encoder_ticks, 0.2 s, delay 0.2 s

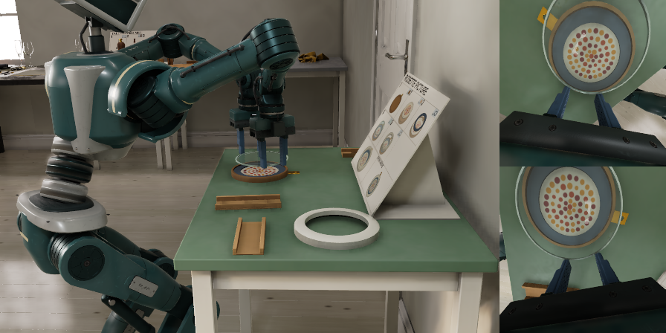R joints -46 126 39 124 -76 68 -18, 368 -261 58, -2 -4 -100, 96 -28 -1, 46. L joints 111 -10 -114 78 -63 71 152, 412 -112 57, 1 3 -100, -96 28 0, 46. Torso joints 245. Base. Camera -515 -1296 468, 59 75 -29, 78 -62 -4
1524,3486,2487,3454,1185,2827,1844,46,3312,1932,752,2931,1333,2858,3782,46,245,0,0,2048

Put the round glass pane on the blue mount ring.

1524,3482,2494,3456,1189,2813,1844,46,3310,1929,761,2932,1337,2846,3785,46,245,2,4,2081
